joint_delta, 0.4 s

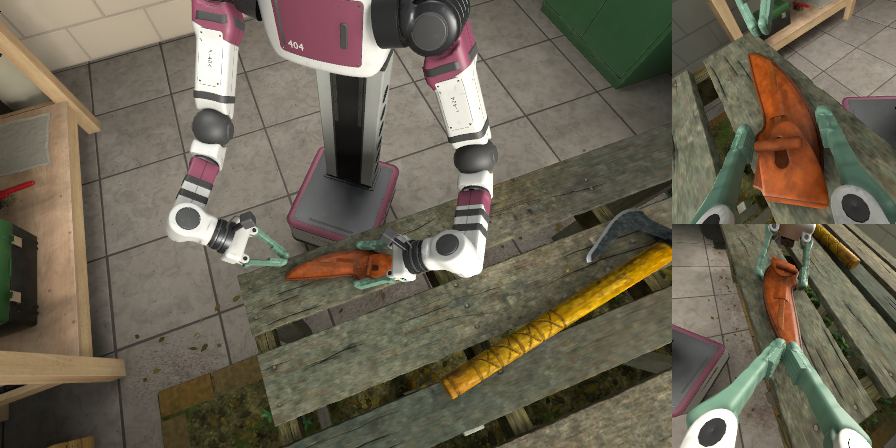R joints 41 3 49 -119 88 -93, 491 39 51, -12 81 -58, 99 17 3, 0. L joints 12 34 76 -94 81 -84, 437 210 23, 21 -77 -61, -97 -26 0, 76. Torso joints 681. Camera 661 259 768, -37 -17 -91, -35 94 -4

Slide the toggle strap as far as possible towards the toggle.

R555471437450516489501 L499491487495496486470
